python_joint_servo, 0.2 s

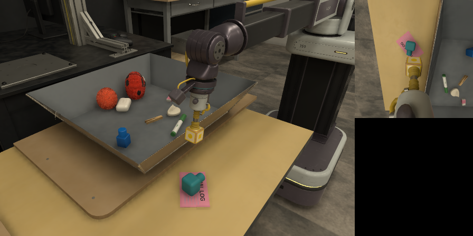R joints 2 90 195 208 0 -82 160, 959 -38 173, 14 -1 -99, 30 -95 5, 0. Torso joints 480. Camera 1387 268 519, -65 -55 -52, -64 77 -1
arm.servo_j([0.041, 1.564, 0.195, 0.208, -0.003, -1.426, 2.792])
arm.gripper.move(0.000)
torso.move(0.480)

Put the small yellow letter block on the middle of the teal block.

arm.servo_j([0.029, 1.518, 0.217, 0.229, 0.003, -1.495, 2.795])
